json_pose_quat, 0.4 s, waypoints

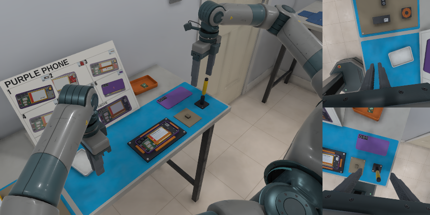R 552 -161 989, 1 1 -100, 8 -100 -1, 96. L 513 372 939, 0 0 -100, 100 -2 0, 13. Base. Camera 83 537 1545, 53 -53 -66, -70 -71 0
{"right": {"position": [0.552, -0.161, 0.989], "rotation": [0.003, -0.999, -0.038, -0.007], "gripper": 0.096}, "left": {"position": [0.513, 0.372, 0.939], "rotation": [0.000, 0.715, 0.699, 0.001], "gripper": 0.013}, "base": [0.000, 0.000, 0.000]}

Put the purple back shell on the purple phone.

{"right": {"position": [0.589, -0.145, 0.952], "rotation": [0.001, -0.939, 0.344, -0.004]}}
